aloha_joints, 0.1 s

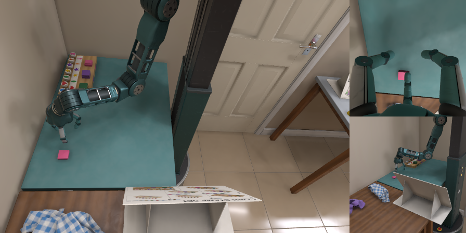R joints -39 12 96 -34 -86 -126, 429 205 55, 0 -2 -100, -95 32 -1, 68, tips 0 -42 152, 37 22 152, -37 21 152. Torso joints 709. Base. Camera 129 788 919, -16 -62 -77, -99 5 16
[-0.689, 0.211, 1.677, -0.594, -1.495, -2.203, 0.46, 0.000, -0.042, 0.152, 0.037, 0.022, 0.152, -0.037, 0.021, 0.152, 0.709, 0.000, 0.000, 0.000]

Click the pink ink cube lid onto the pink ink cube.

[-0.761, 0.272, 1.557, -0.524, -1.358, -2.303, 0.46, 0.000, -0.043, 0.152, 0.038, 0.022, 0.152, -0.036, 0.021, 0.153, 0.709, 0.000, 0.000, 0.001]
